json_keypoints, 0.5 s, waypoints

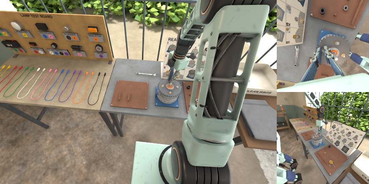R 517 -11 135, 0 1 -100, -86 -50 0, 12. Base. Camera -8 143 710, 57 6 -82, 11 -99 0
{"arm": {"points": [516.8, -11.4, 254.8, 530.4, -2.4, 134.8, 502.6, -18.7, 134.8]}, "base": [0.0, 0.0, 0.000]}

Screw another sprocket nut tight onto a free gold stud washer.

{"arm": {"points": [517.6, -11.1, 253.9, 537.7, 1.8, 134.0, 497.0, -22.2, 133.9]}, "base": [0.2, -0.3, 0.001]}
